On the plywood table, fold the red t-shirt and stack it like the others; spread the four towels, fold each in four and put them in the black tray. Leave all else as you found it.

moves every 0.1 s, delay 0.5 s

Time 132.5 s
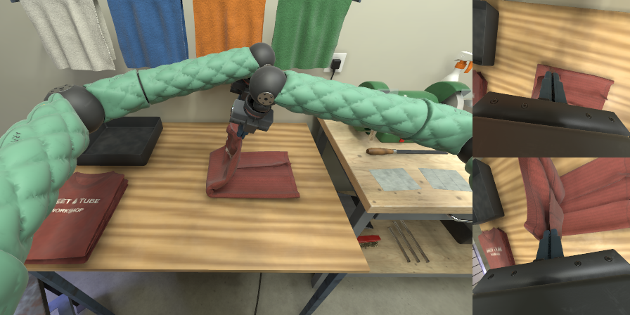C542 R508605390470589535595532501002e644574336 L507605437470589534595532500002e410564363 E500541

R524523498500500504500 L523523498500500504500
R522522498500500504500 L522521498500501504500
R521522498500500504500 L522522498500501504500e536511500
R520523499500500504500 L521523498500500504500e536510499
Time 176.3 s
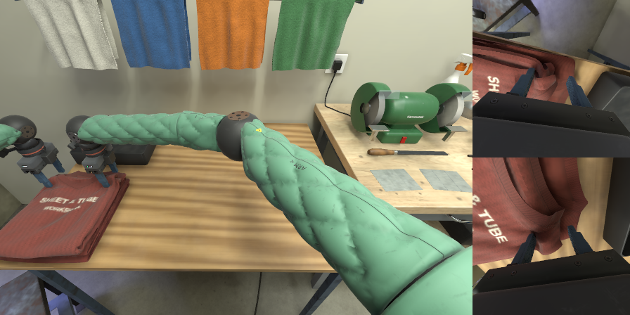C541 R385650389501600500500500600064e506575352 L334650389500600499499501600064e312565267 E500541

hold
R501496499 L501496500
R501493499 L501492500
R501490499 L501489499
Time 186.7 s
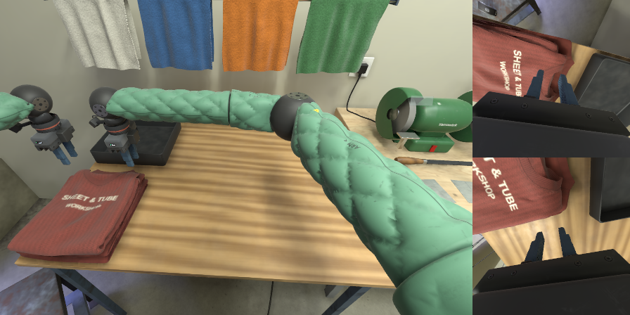C541 R416627387500600501505499600030e541569364 L361627389500600500505500600030e313563272 E500541

R526498496500502500500e518503501 L527498500501502500500 B508515510
R525498496 L526498499 B507514509
R524498496500502500500 L524498499500502500500 B507513509
R523498495 L524498499 B507513509
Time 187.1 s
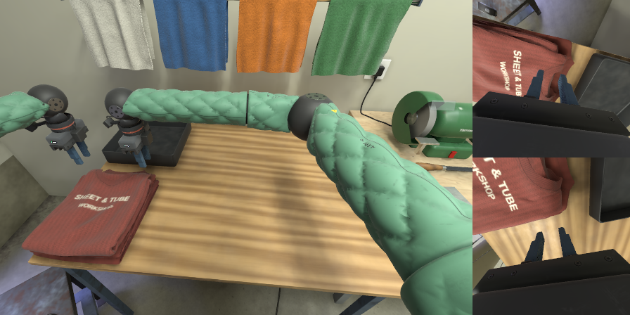C541 R427627386500600500508500600030e552569366 L372627390499600499508501600030e315565277 E500541

R523498496500502500500 L523498499500502500500 B507513508
R520499497 L520499499e507503515 B506511507
R518499496500501500500 L519498499500501499500e507501515 B505510507
R517498495500501500500 L518497498500501500500 B505510507
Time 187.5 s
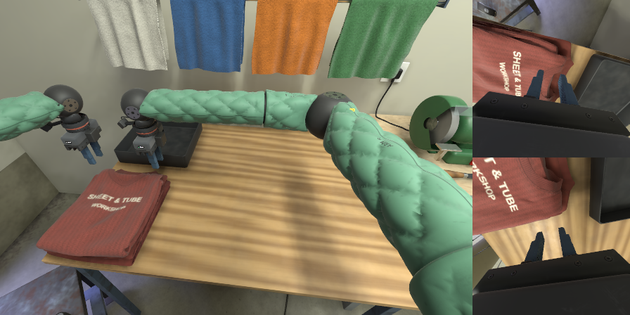C541 R437627385500600501511499599030e563569366 L383627390499600500510500599030e317566282 E500541

R515498496 L515498498500501500500 B505508505
R513498497500501500500 L512498499500501500500 B504507504
R512499498 L511499499500501500500 B503506504
R508499497 L509498498 B502505503
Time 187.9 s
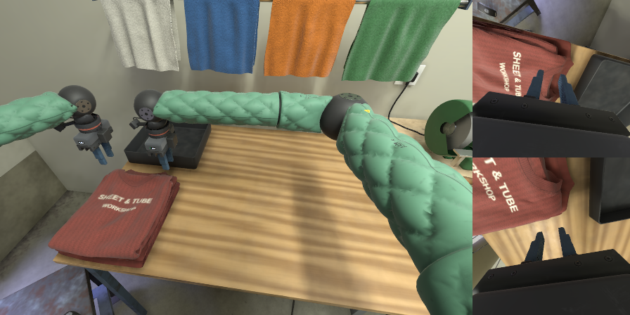C541 R446627383500600501513499599030e572570365 L392627390500600500512500599030e319566287 E500541

R506498498 L506498498 B502503502
R504498498500501500500 L504498499
hold
hold
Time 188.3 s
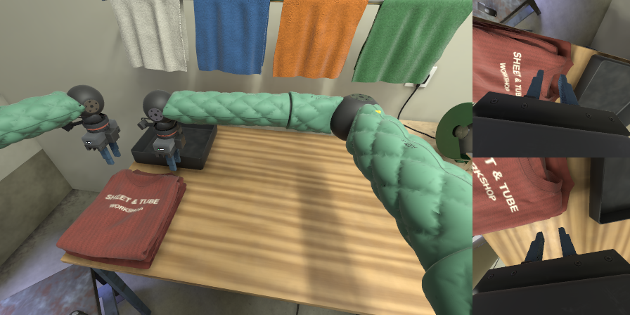C541 R452627382500600501514499599030e577570365 L397627390500600500514500599030e320567289 E500541

hold
R500499499
hold
hold
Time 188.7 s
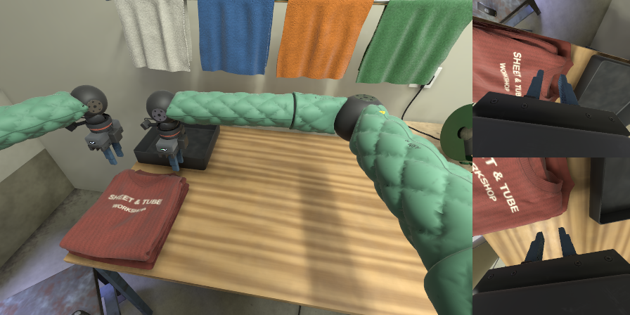C541 R453627382500600501515499599030e578570365 L399627390500600500514500599030e320567290 E500541

hold
hold
R501494499e495499500 L501494499e503498505
R501486499e495491500 L501486499e503491505
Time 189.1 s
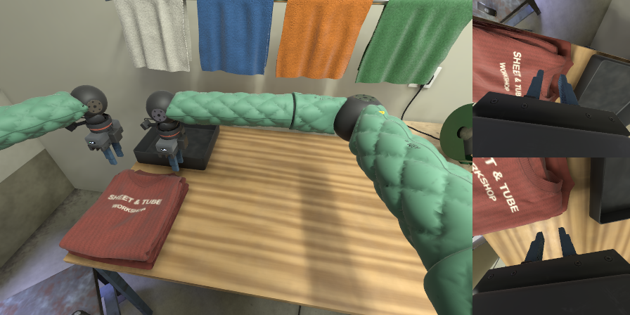C541 R452627382500600501515499599030e578570365 L398627390500600500514500599030e320567290 E500541

R501478499e495483500 L501478499e503482505
R501474498e495479500 L501474498e502479505
R501471498e495478501 L501470498e503478505
R501474499e495481500 L501473499e503482505
R501476500e495482500 L501476500e503482505
R501481499e495483500 L501481500e503482505
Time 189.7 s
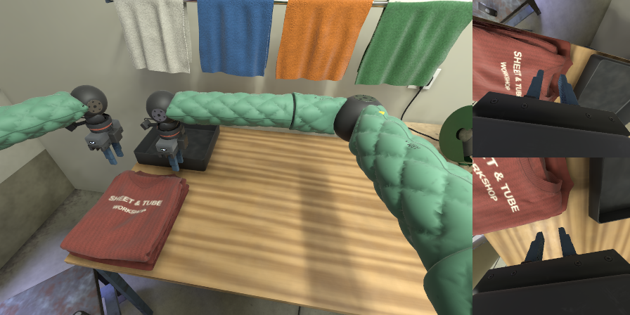C541 R452627382500600501515499599030e578569365 L398627390500600500514500599030e320566290 E500541

R501489498e495489500 L501488499e503487505
hold
hold
hold
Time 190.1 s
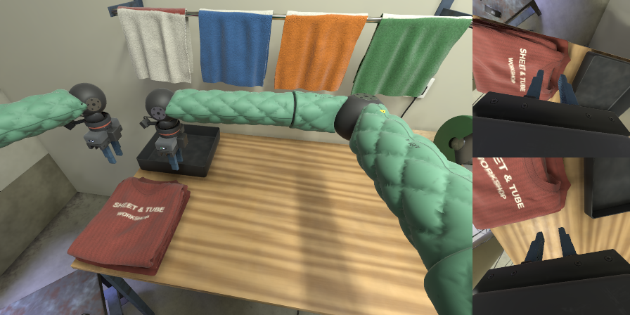C541 R452625382500600501515499599030e578568365 L398625390500600500514500599030e320566290 E500541

hold
hold
R501497501505500500500 L501497501505506500500
R501496504509500499503 L502496503510513501500
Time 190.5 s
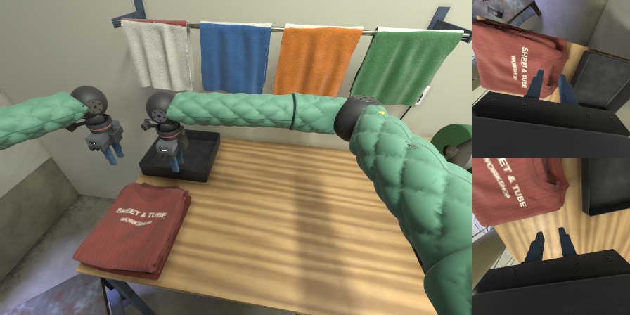C541 R453627382500600501515499599030e578571365 L398627390500600500514500599030e320567290 E500541

R501495505511500498500 L502496504511515501500
R500495505511500498500 L501496505511515501503
R500496506511500499500 L501496506511515501500
R501496506511500499500 L501495506511515501500
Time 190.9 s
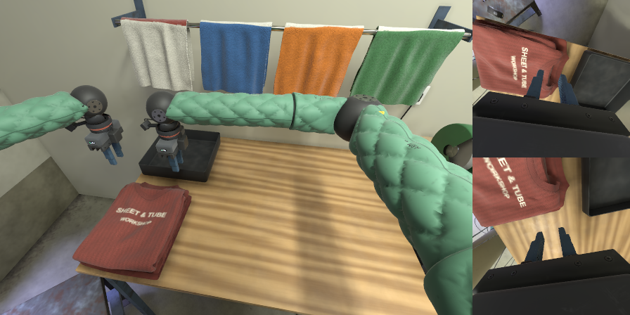C541 R453627382500600501515499599030e578570365 L398627390500600501515499599030e320567289 E500541

R501496506511500498500 L502495507512515501500
R501496507511500498500 L502495507512515501500
R500495507511500499500 L501495506512514502500
R501495507511500499503 L502495507512513504500
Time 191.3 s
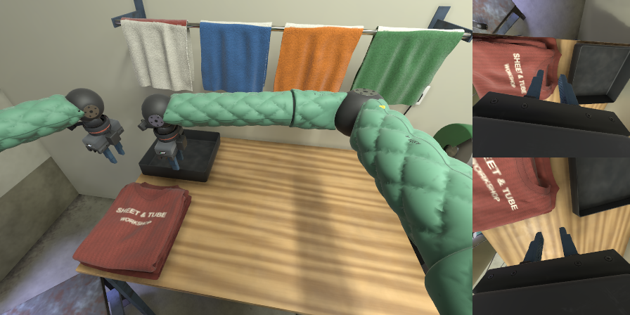C541 R452626385503598517515483597033e577565366 L398626392500599517537484592031e318567285 E500541

R501495507511500498500 L502495508512513506503
R501495508511500498500 L502495509512513506500
R500495509511500498500e490492501 L502495509512512505500
R500495510511500498500e490491501 L502495509512513505500e501502500
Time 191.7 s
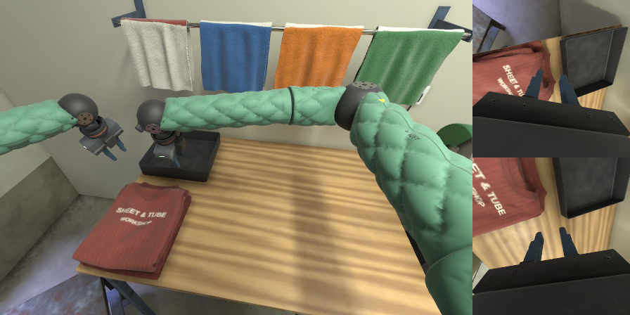C541 R452625388505594533514466593033e575561366 L399625396505594533556470577033e315567279 E500541

R501494509511500498500 L501494508512513506500e499499497
R501494509511500499500 L501494508512513506500
R500494509511500499503 L502493509512511507503
R500496509511500498500 L502496510512510508500
